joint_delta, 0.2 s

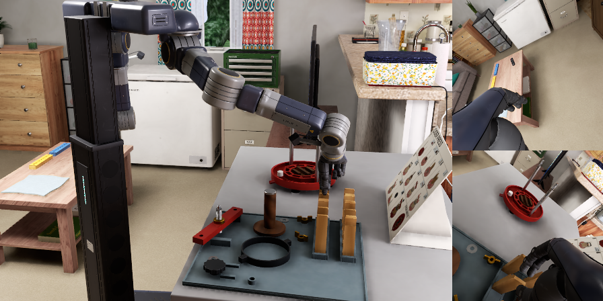R joints 101 78 -105 47 130 -75 -102, 276 -625 152, 0 1 -100, 79 61 1, 19, tips 15 30 124, 24 63 125, 6 64 125, -10 40 66, -22 39 59. L joints 45 9 17 134 0 -110 -1, 238 448 255, 0 -9 -100, -48 -87 8, 96, tips 15 12 123, 21 -106 124, 4 -106 125, -13 -107 122, -28 -104 102. Torso joints 699. Base. Camera -802 -1464 715, 61 72 -32, 76 -65 -1

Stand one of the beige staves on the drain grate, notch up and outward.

R501499499503498504501499t500500500i500500500m500500500r500500500l500500500 L500500500500500501500500 B500500500
